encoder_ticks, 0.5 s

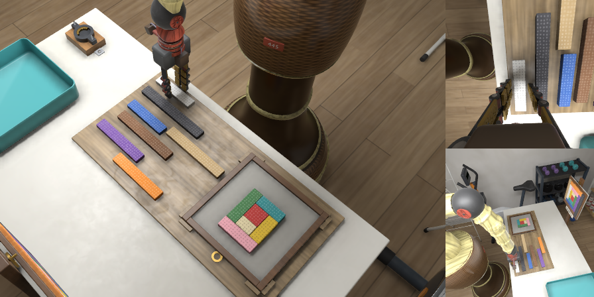R joints 31 26 48 99 1 6 -103, 392 -213 40, 0 0 -100, 95 -31 0, 39. Torso joints 376. Base. Camera 1104 232 1093, -48 -19 -86, -42 91 3
2397,2349,2600,3169,2060,2119,871,39,376,0,0,2048

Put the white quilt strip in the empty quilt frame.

2397,2352,2601,3167,2058,2117,873,23,376,0,0,2048
